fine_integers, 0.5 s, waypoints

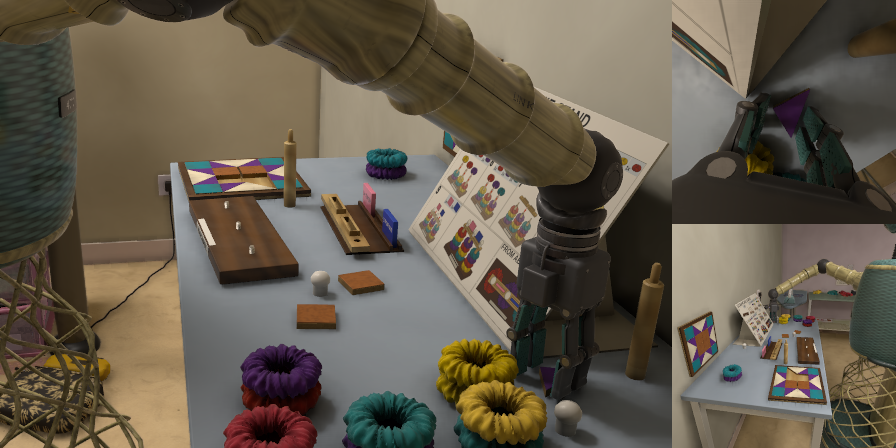R 825 -285 23, 0 0 -100, 64 -77 0, 46. Base. Camera 586 -1036 474, -1 93 -36, 100 2 3
82510,-28511,2300,29518,10734,49,4618,0,0,0

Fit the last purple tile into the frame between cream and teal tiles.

82543,-28533,2357,29518,10731,52,3217,-11,0,-4
